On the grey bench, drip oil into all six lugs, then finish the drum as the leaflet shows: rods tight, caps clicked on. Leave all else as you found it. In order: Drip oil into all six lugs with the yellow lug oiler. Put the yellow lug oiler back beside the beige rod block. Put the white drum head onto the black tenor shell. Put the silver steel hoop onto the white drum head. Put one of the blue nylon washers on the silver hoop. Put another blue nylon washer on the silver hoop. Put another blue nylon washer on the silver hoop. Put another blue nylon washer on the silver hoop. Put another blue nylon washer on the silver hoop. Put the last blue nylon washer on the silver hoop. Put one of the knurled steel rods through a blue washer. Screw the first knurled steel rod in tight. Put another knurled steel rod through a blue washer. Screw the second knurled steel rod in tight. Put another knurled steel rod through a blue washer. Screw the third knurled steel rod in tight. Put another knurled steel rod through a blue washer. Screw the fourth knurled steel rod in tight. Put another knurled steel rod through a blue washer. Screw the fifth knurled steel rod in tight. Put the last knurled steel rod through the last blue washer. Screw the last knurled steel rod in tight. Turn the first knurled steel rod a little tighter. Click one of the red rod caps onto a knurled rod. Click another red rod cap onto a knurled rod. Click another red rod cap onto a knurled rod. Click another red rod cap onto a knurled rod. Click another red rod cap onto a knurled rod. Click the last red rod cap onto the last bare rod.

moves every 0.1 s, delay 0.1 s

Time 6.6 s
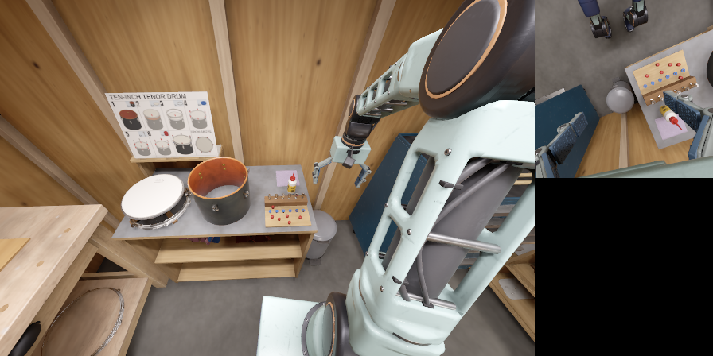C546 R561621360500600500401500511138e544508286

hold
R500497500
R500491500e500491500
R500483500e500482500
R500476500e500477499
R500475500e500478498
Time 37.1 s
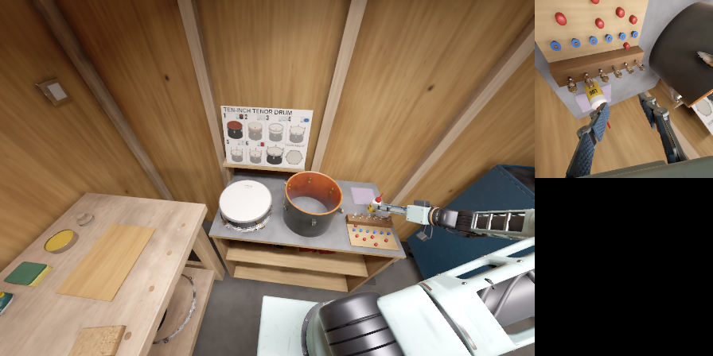C546 R626663366460565565409465479060e615554276

R440473490477488511460
R440472490475484504465
R440472490472481497500
R440472490471479489500
R440474489471477483500
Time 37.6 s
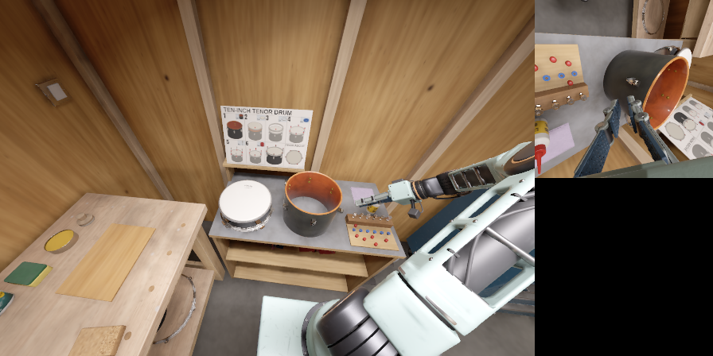C545 R597650361441575529419444481017e595536293

R440478488472476475500
R442485489475474468500
R442493490479473464500
R445500491484473462500
R448504493490472461500e424504517
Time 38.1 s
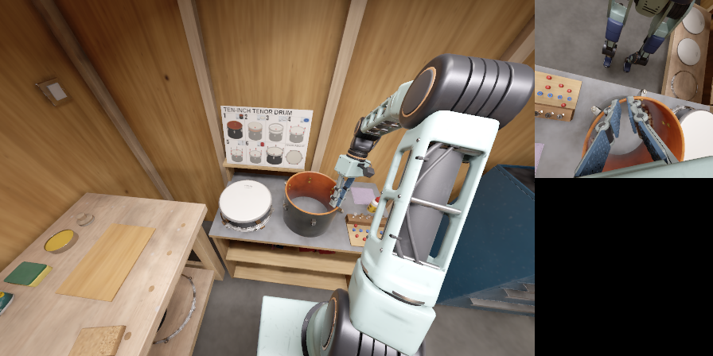C546 R563639354489593464410475464015e556524310

R448505493495471461500
R447507493501469462500
R445509494506467462500
R443515494512464465500
R442521495517460470500
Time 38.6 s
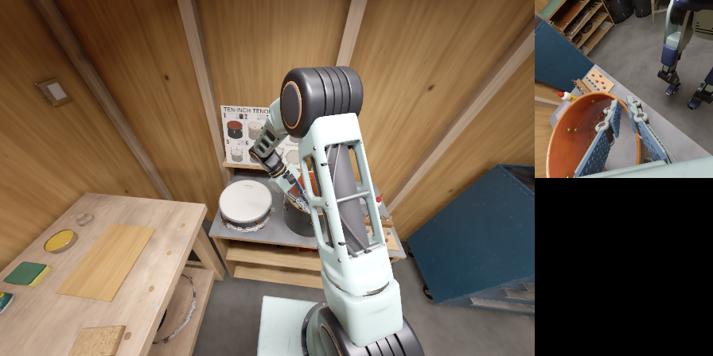C546 R535643350569568476444529422015e513530315

R443526494521459477500
R444530494524459485500
R443533495526459494500e431545457
R444534495526461502500
R443536493526464510500
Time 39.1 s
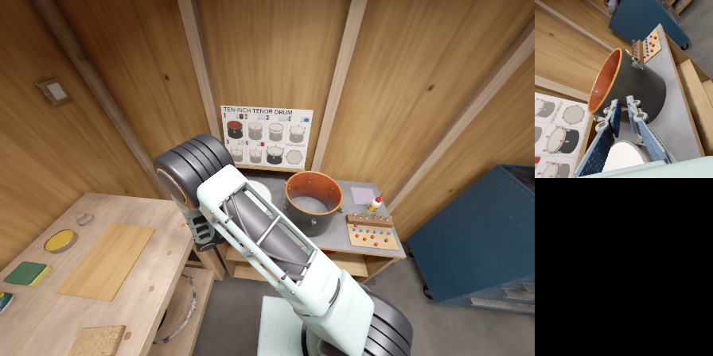C546 R507655347581533548515567427015e469551298

R443535492526467517500
R446533493524470523500
R447533493522473527500
R456528494517479525500
R471519496511486519500
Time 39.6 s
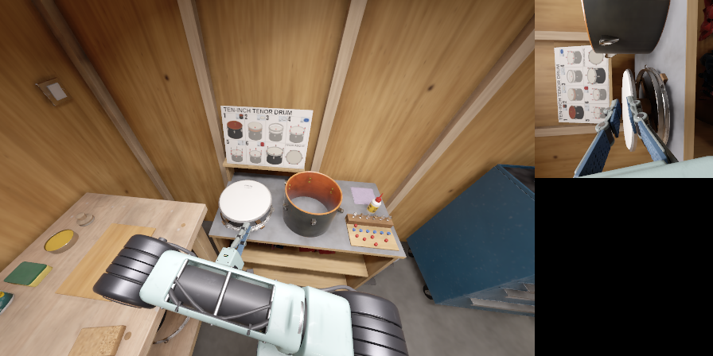C546 R474675343525508596517598488015e448583272

R485510499506492511500
R495504500
hold
hold
hold
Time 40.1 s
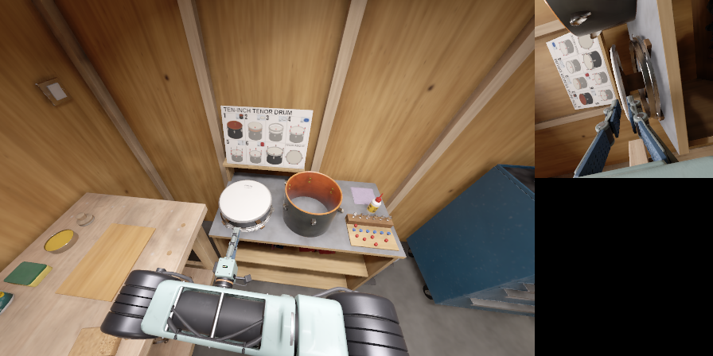C546 R466681342511500599500600500015e446595266

hold
R501500501
hold
hold
R501500501
R501500507
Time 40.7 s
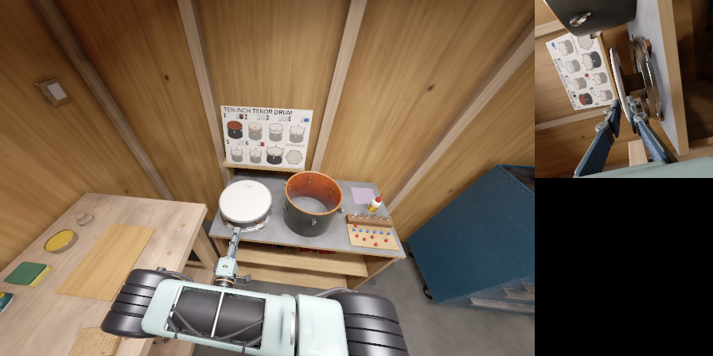C546 R466681342511500599500600500015e446594266

R502500514
R502501518
R502501519
R502500516
R502500512
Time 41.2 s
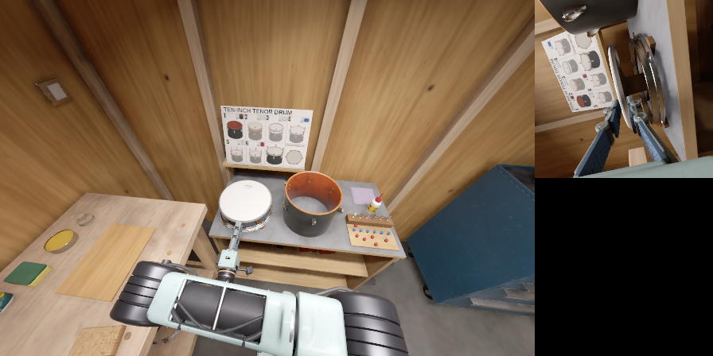C546 R467681351511500599500600500015e447595270

R501500507
hold
R500500500
R500500499500500500485
hold
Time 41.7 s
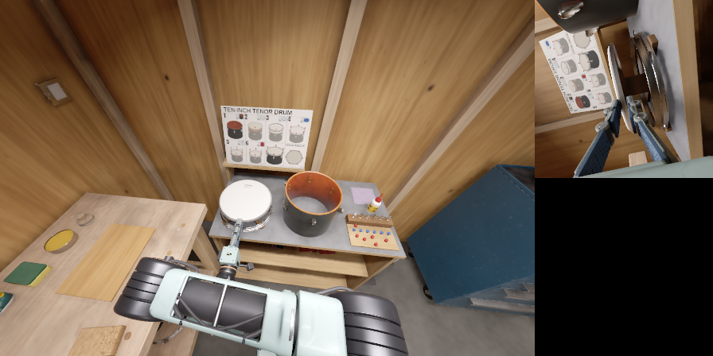C546 R467681353511500599500600500015e447595272

R500500500
hold
hold
hold
R500496500
R500491499
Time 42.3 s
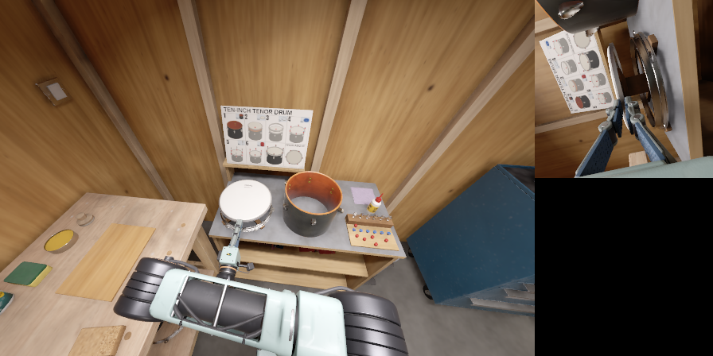C546 R467681353511500599500600500007e447595271

R499483498500501501500
R500476496500502500500
R500466495501504500500
R501458495501506500500
R502452495501508500500
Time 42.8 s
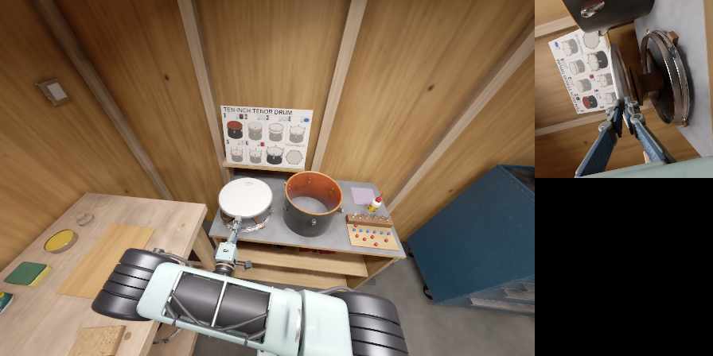C546 R467670351514501599499600499007e448583270

R505448496501509500500
R509448498501509500500
R515450499501509500500
R528462501501509500500
R540475502501509499500
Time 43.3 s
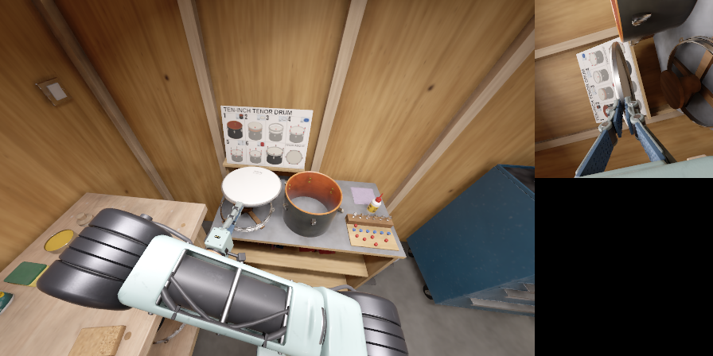C546 R472643349529503596499600498007e455555270

R549486503501509499500
R552492502501509500500
R554495502501509500500
R554497502500509500500
R553498503500509500500
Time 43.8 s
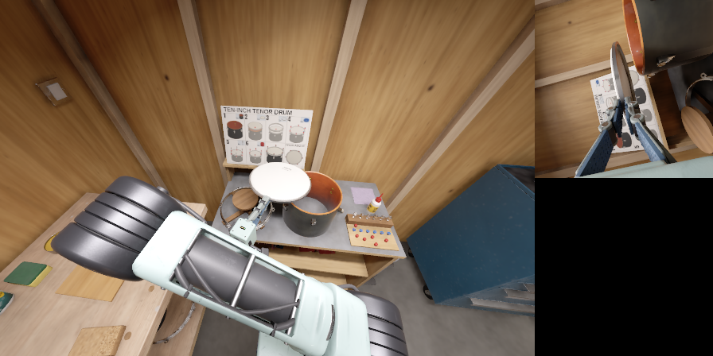C546 R497635351544502590499600498007e460547276

R553498502500510500500
R550498502500509500500
R544500501500508500500
R529509501500506500500
R515516500500505499500
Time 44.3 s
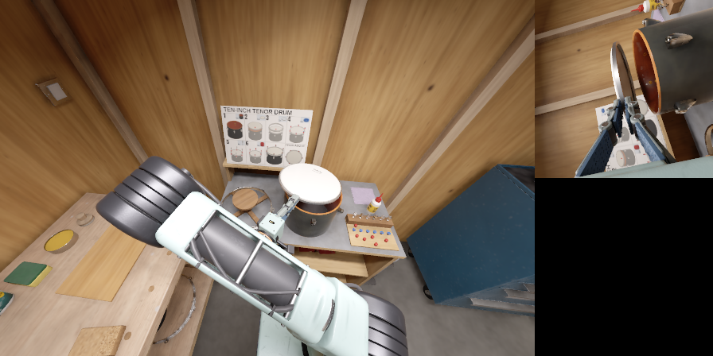C546 R524635352557503582498600498007e463548285

R505516500500504499500
R501511500
R500505500
hold
hold
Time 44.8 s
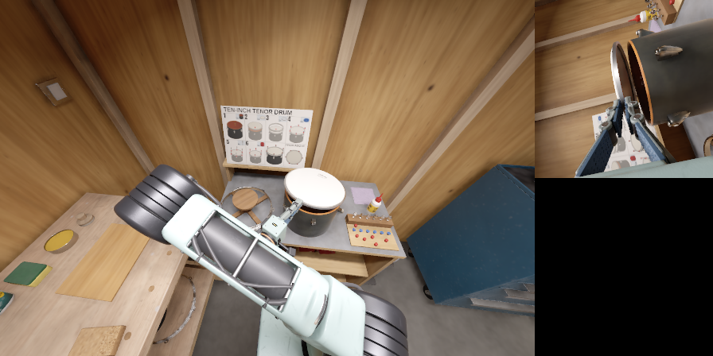C546 R528641352562503579498600497007e462555290

hold
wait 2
R500504499503500498500
R501509498505500497500
R500511498505500497500
R501511499
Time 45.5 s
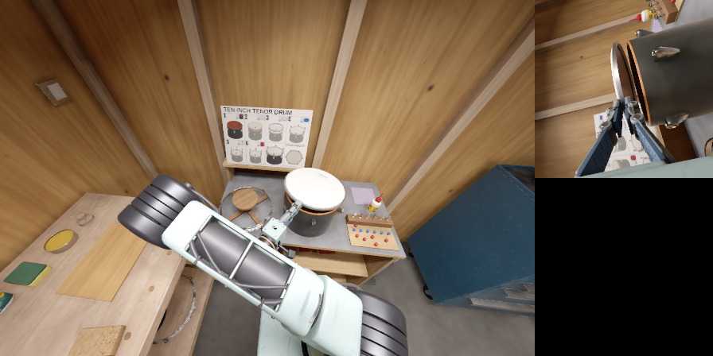C546 R529644351562498579501600502007e460560290

R501509500
R500507500
R499504499
R499501499
R499500499
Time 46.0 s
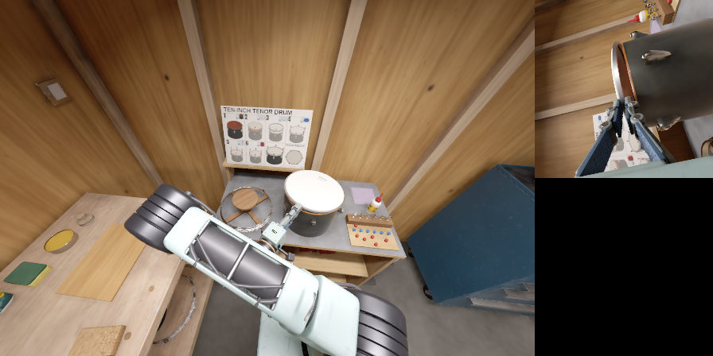C546 R528647351562497578501600503007e458567291

R499499499500500499510
R499499499500500499506
hold
hold
hold
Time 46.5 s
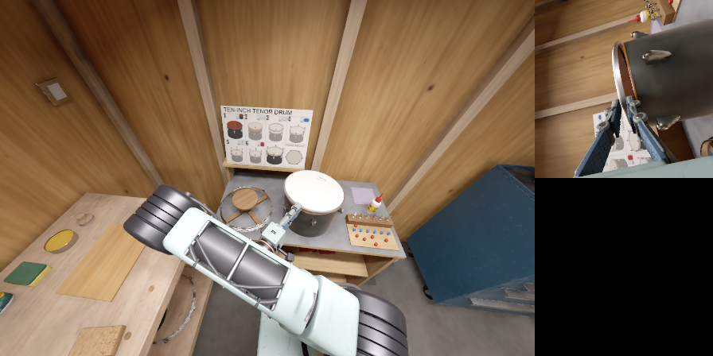C546 R528647351562497578502600503013e457567290

R500500499
R499501498
R499504498499500501500
R498507498498500502500
R498510498497500503500
R499512499496500503500
R500511500496500503500
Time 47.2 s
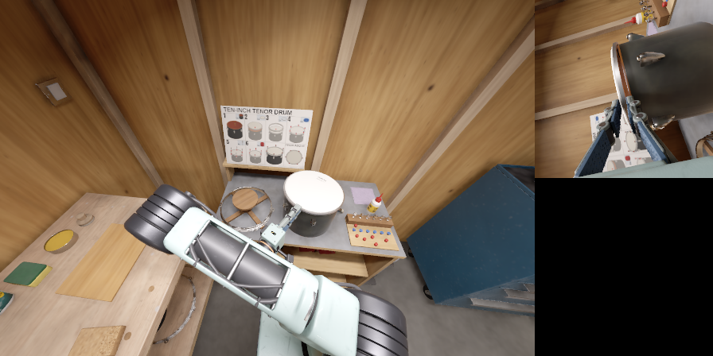C546 R528649350562499578500600501013e457567291

R500510500497500503500
R501506501
hold
R501500502
R501500502
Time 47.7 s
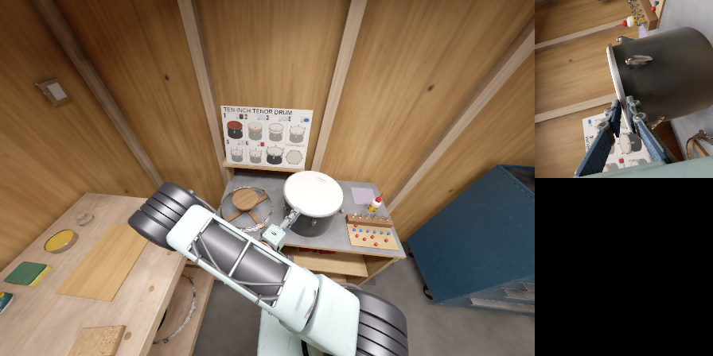C546 R528654350562505578496600496013e458567292

R501500501
hold
hold
hold
R495499493498500500513
R488500486494499501500
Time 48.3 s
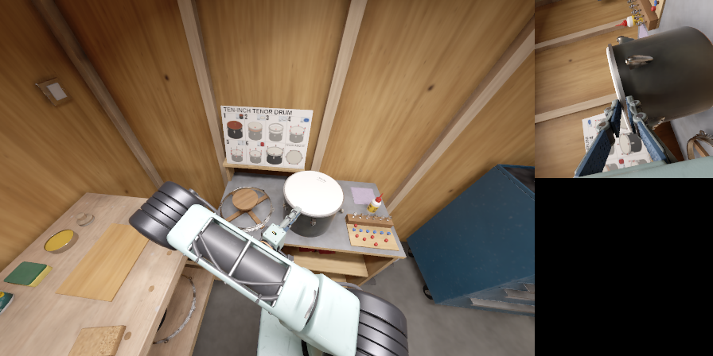C546 R528654351562506578496600496013e458567292

R476502479479497502500
R465506476464494503500
R458511483458487499500
R456516496458479495500
R457519507460473490500
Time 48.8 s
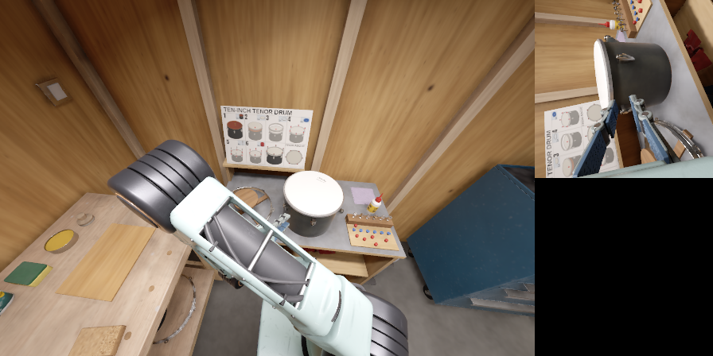C545 R514656341553541574498588453026e470541288

R460519512464470487500
R463519514468473487500
R464518514471478489500
R465518514473486493500e519503527
R462520515474501502500e525512542
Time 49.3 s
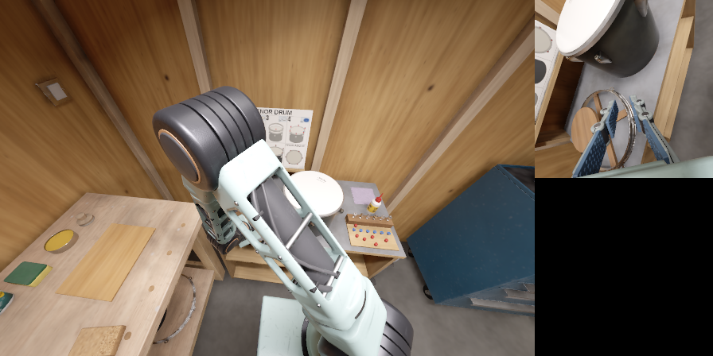C546 R493666347535575556544539419026e485529294

R460521516475516512500e532519551
R463519513478526521500
R468516510482531527500
R475512509487530527500
R482509507491524523500
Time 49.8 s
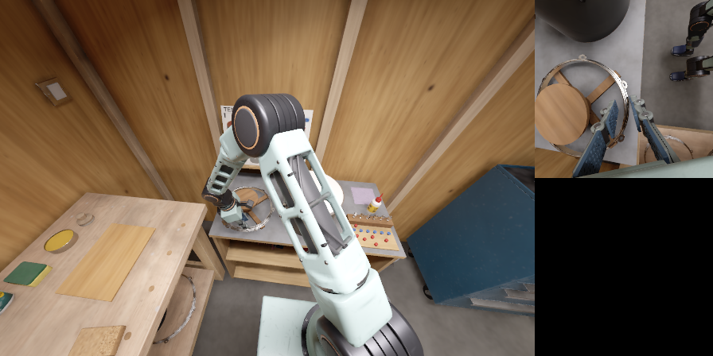C546 R473676354520597511513509401026e502538317

R490505503495513514500
hold
hold
hold
hold
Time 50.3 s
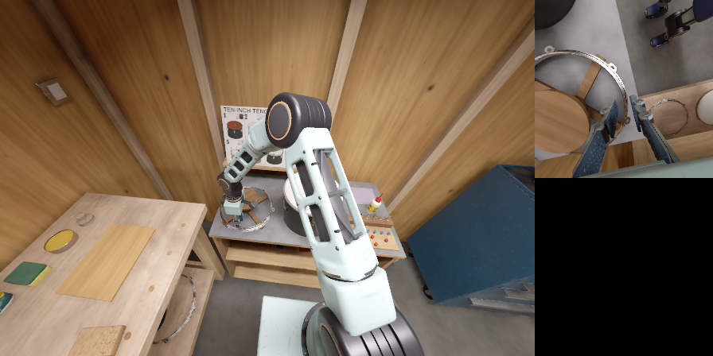C546 R468678356500600500489500401026e513541324

hold
hold
R501500499
hold
R500500499
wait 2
R500511500500501500500
